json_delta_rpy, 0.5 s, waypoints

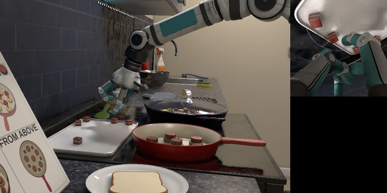R 846 -202 61, 34 -3 -94, 94 -8 34, 39, tips 0 28 100, 21 -7 147, 16 22 108, -16 22 108, -21 -7 147. Base. Camera 562 963 282, 15 -98 -15, -99 -16 4

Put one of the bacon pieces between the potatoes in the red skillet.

{"arm": {"position": {"x": 10.0, "y": -12.5, "z": -35.5}, "rotation": {"roll": 0.1, "pitch": 0.1, "yaw": 0.0}, "thumb": {"thumb_x": 0.0, "thumb_y": 0.1, "thumb_z": -0.1}, "index": {"index_x": -0.3, "index_y": 0.5, "index_z": -0.1}, "little": {"little_x": 0.1, "little_y": -0.1, "little_z": 0.0}}}
